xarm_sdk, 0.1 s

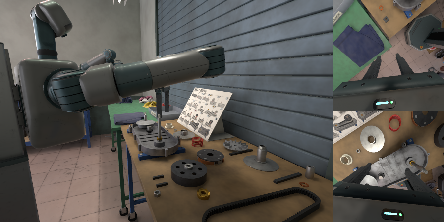R 528 -115 985, 0 0 -100, -86 -52 0, 127. L 487 384 1064, 0 0 -100, -80 -60 0, 56. Base. Camera -74 -776 1188, 67 71 -21, 73 -69 -1
right.set_servo_cartesian([528.0, -115.2, 985.1, 179.8, -0.2, -58.9])
right.set_gripper_position(841)
left.set_servo_cartesian([486.7, 383.9, 1064.0, 180.0, -0.1, -53.2])
left.set_gripper_position(371)
base.move(0.0, 0.0, 0.0)

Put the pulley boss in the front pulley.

right.set_servo_cartesian([528.5, -119.8, 984.3, 179.9, 0.0, -59.0])
left.set_servo_cartesian([487.1, 379.1, 1065.6, 180.1, 0.1, -53.3])
